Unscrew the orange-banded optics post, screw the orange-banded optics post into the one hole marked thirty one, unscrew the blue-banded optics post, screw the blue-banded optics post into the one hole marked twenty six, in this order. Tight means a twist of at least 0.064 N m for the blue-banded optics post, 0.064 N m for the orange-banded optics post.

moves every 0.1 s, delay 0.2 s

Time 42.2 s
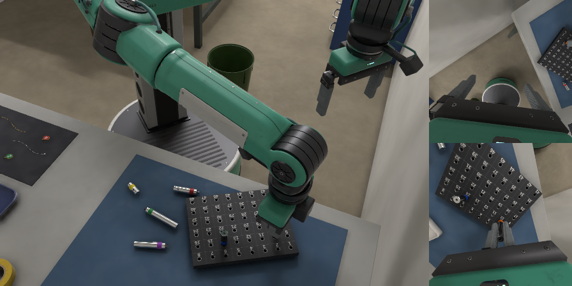C549 R536669345499600501537499593012e464600405 L571638398499600500410499456110e606594484

R497497503500439500500
R497497502500439500500
R497497502500439500500
R497497502499440500500
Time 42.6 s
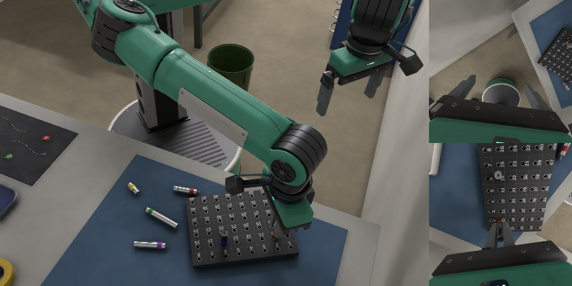C549 R536669345500600500450499587012e463601404 L571638398500600500410499456110e606594484

R497497502499439501500
R497497502499440501500
R497497502500440500500
R498499501500441501500
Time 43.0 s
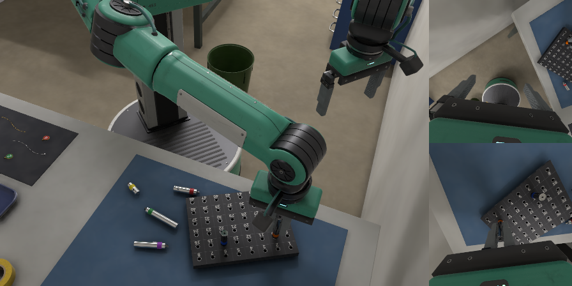C549 R535669345499600500401499515012e462601404 L571638398500600500410499456110e606594484

R498500501500445501500
R499499502500465500500
R498498501500487500500
hold
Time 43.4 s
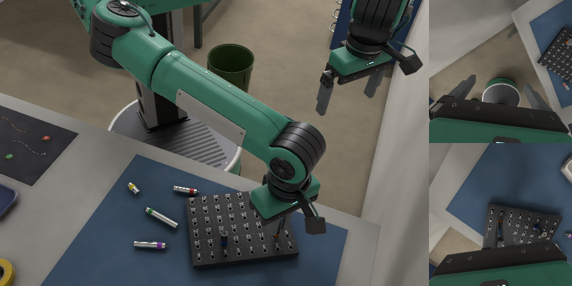C549 R535669345500600500422500438012e462602404 L571638398499600500410499456110e606594484

R498499502500500500500
hold
hold
R498492502
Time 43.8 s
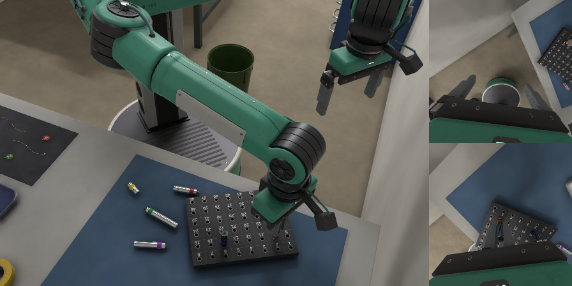C549 R535669345500600500425500434012e462602404 L571638398500600500410499456110e606594484

R497486502
R490484504500499500500e491489496
R480485506e475485490
R468488508e459482486
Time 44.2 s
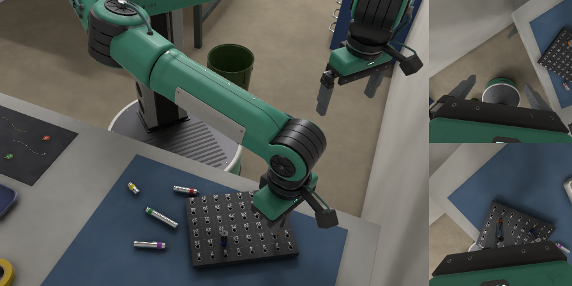C549 R535665346500600500425500434012e459599402 L571638398499600500410499456110e606594484

R460493511500499499500e450487484
R456496513e448489487
R455498513501499500500
R460499512
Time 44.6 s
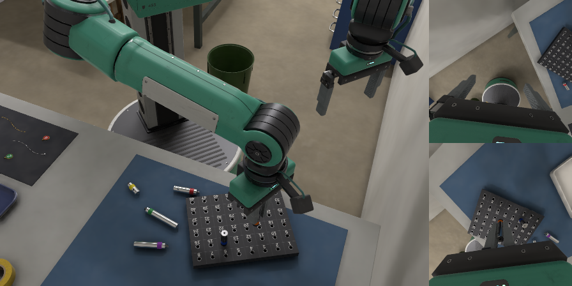C549 R520662349500600499426499433012e437591396 L571638398500600500410499456110e606594484

R467501510
R477503507
R486503504500499500500 L500499501
R494503502
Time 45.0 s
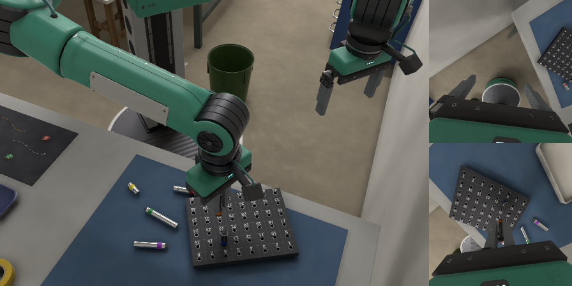C549 R505662353500600499426500432012e421589394 L571638398500600500410499456110e606594484

R498502501
hold
hold
hold
